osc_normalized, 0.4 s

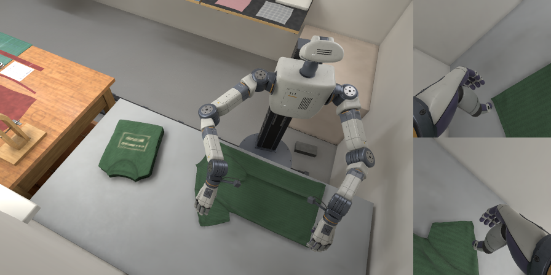R 735 -350 127, 0 -1 -100, 98 -21 0, 51, tips 15 14 125, 21 80 126, 4 80 125, -13 79 122, -28 81 109. L 769 130 118, 0 0 -100, -98 22 0, 50, tips 15 -14 124, 21 -79 125, 4 -80 125, -13 -80 122, -28 -82 109. Base. Camera 1115 -319 1299, -54 -9 -84, -21 98 4

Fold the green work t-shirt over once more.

[0.058, -0.009, -0.032, 0.000, 0.000, 0.000, 0.13, 0.003, 0.073, -0.009, 0.000, -0.035, -0.003, 0.000, -0.019, -0.003, 0.000, -0.032, 0.000, 0.000, -0.032, 0.000, 0.003, -0.002, -0.047, 0.000, 0.000, 0.000, 0.14, 0.003, -0.073, -0.009, 0.000, 0.033, -0.003, 0.000, 0.019, -0.003, 0.000, 0.032, 0.000, 0.000, 0.032, 0.000, 0.000, 0.000, -0.001]
